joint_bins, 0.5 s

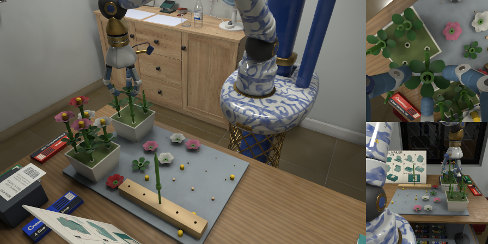R joints 6 32 -44 91 23 67 -82, 447 -291 1005, 0 0 -100, 89 46 0, 44, tips 0 -30 147, 26 15 147, -25 15 147. Torso joints 522. Base. Camera 968 263 1426, -67 -44 -60, -54 84 -1

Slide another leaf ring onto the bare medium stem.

130 132 131 135 131 118 125 52 128 128 128 128 128 128 128 128 128 128 128 128 128
